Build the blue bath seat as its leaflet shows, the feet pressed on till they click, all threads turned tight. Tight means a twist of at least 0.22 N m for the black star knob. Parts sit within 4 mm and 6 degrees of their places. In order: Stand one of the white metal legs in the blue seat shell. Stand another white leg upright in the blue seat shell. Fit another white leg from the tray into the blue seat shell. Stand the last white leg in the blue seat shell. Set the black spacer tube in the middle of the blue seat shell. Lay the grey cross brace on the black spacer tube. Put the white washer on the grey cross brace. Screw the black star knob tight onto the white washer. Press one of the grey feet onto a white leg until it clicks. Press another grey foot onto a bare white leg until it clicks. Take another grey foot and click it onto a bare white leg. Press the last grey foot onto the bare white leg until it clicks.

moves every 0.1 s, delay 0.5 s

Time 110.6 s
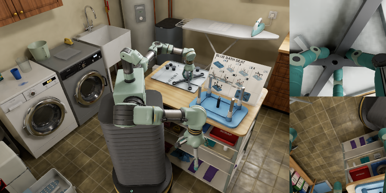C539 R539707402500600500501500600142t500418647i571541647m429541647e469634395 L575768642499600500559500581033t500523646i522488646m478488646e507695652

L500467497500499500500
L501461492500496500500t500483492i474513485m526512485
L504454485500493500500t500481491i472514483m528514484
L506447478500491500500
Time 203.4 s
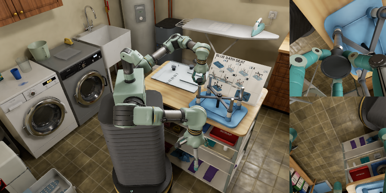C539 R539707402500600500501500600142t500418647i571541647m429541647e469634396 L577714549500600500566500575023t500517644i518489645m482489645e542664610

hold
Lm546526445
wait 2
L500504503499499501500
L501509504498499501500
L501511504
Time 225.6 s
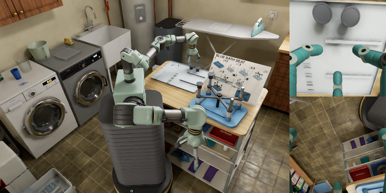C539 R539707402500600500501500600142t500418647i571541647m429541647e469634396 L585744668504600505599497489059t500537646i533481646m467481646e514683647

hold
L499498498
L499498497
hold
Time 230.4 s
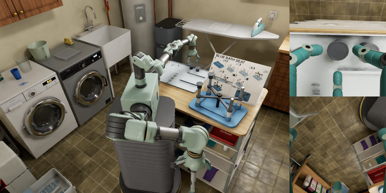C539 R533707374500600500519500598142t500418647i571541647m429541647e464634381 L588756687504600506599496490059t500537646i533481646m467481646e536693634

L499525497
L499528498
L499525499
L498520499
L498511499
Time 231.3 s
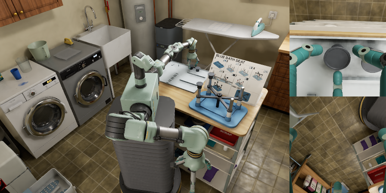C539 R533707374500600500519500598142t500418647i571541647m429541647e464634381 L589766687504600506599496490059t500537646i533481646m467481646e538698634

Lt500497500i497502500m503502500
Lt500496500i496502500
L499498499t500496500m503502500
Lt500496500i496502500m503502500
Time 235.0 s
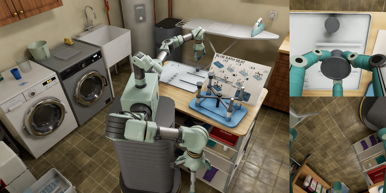C539 R533707374500600500519500598142t500418647i571541647m429541647e464634381 L599730662505600506599496488023t500516644i516488645m480489645e530684636

L522476434499501500500
L523478433499501500500
L523482432
L523485431
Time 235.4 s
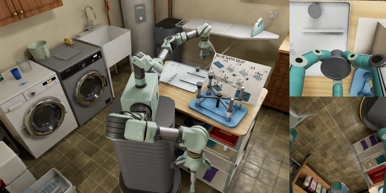C539 R533707374500600500519500598142t500418647i571541647m429541647e464634381 L607716641505600506599496487023t500516644i516489645m480488645e537675631

L523488431500501500500
L523491431
L523493431
L523496431499501500500
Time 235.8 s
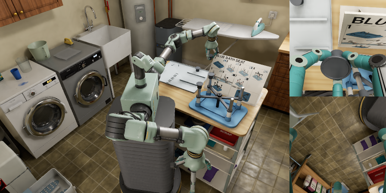C539 R533707374500600500519500598142t500418647i571541647m429541647e464634381 L615709620505600506599496486023t500516644i516489645m481488645e546668623

L523499431
L524501431499502500500
L524503431
L523506431
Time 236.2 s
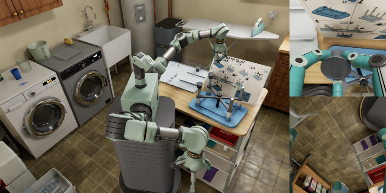C539 R533707374500600500519500598142t500418647i571541647m429541647e464634381 L623705598504600506599497486023t500516644i516489645m481488645e556664612

L523508432500501499500
L523511432500501499500
L522512434500502499500i456529448m548525446
L521513439
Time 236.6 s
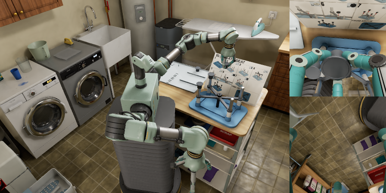C539 R533707374500600500519500598142t500418647i571541647m429541647e464634381 L631705578504600506599497485023t500516644i516489645m481488645e564663601

L516512450
L511511463
L507507477499501500500t499463472i453526447m545528449
L503504488m541530452
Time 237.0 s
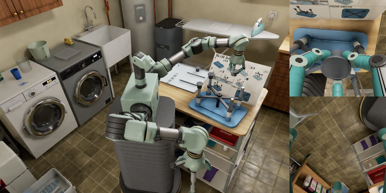C539 R533707374500600500519500598142t500418647i571541647m429541647e464634381 L639707556504600505599497483023t500516644i516489645m481488645e574664583

L501501496t500465473i445514446m533536455
L499500499500501499500t500475480i465490481m523543457
Lt500478484i469484489m519544464
Lt501482488i472478494m515545469
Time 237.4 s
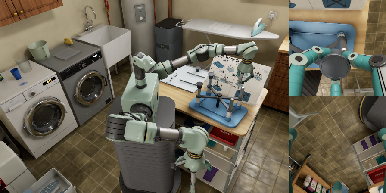C539 R533707374500600500519500598142t500418647i571541647m429541647e464634381 L646712537504600506598497482024t500516644i523495645m489483642e580667562

Lt501483488i472474493m514546468
Lt501483487i470473491m514548467
Lt502483486i469473489
Lt502483487i468474489
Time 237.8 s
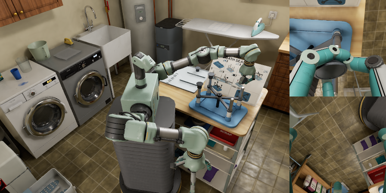C539 R533707374500600500519500598142t500418647i571541647m429541647e464634381 L647713535504600505598497481018t500507639i509518631m502476637e580668559

L497500503t502483487i468474488m514548468
L497500504t502483487m513548468
Lt502482487i467474488m513548469
Lt503482486
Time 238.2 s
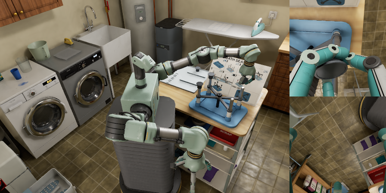C539 R533707374500600500519500598142t500418647i571541647m429541647e464634381 L647713535505600505598496481018t500507641i511518635m502476638e580668560

Lt503482486
Lt503482486m512548470
Lt503482486
L497498504t503482486
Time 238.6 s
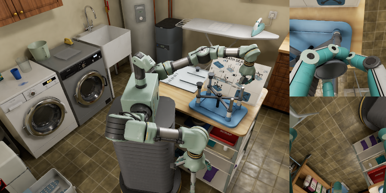C539 R533707374500600500519500598142t500418647i571541647m429541647e464634381 L647713535505600505598496480018t500507641i511518634m502476638e580668560

L492494513t503482485i467475487m511549471
L484489525500499501500t503481485
L476484540499499501500t503481485
L469482551t504481485i466475487m511549472
L465483558499499501500t504481485
L462487561499499501500t504481484m510549472
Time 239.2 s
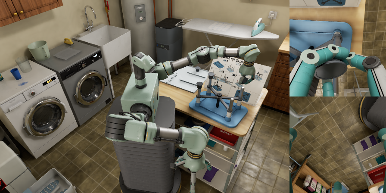C539 R533707374500600500519500598142t500418647i571541647m429541647e464634381 L647713536505600505598496480018t500507641i511518634m502476638e580668561

L462492562t504480483i465476485m511549470
L462497562499499501500t504481484i466475487m510549473
L462503562t504481484
L462508562499499501500t504481484
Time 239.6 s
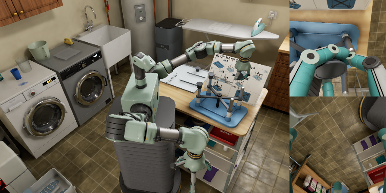C539 R533707374500600500519500598142t500418647i571541647m429541647e464634381 L641709546504600505598497481018t500507641i511517634m501476638e577665575

L463512561499499501500t504481483i466475486m509549473
L463516560t504480483
L464521559499499502500t505480483
L464524558t505481484m509549474
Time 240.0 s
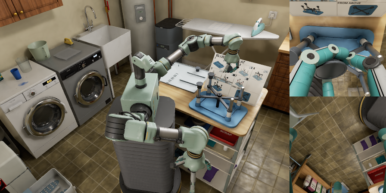C539 R533707374500600500519500598142t500418647i571541647m429541647e464634381 L629706565504600504598497482018t500506641i511517634m501476638e567663597

L465528557t505481484
L466531555t505481484
L467535554500499501500t505480483
L468537552t505480483
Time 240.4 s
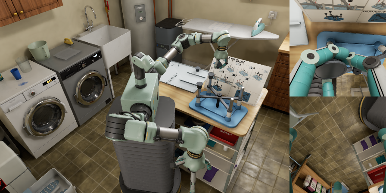C539 R533707374500600500519500598142t500418647i571541647m429541647e464634381 L617710584503600503599497483018t500506640i511517634m501476638e554667615

L468540551499499501500t504480483
L469541549t504480483
L470543548499499501500t504480483
L471545547t504480483
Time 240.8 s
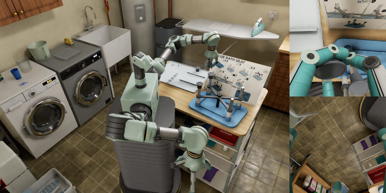C539 R533707374500600500519500598142t500418647i571541647m429541647e464634381 L604720605502600502599498484018t500506640i511517634m501476638e538678631

L472547545500499501500t504480483
L473549544t504480483
L473550542t504480483
L475549539500499500500t504480483
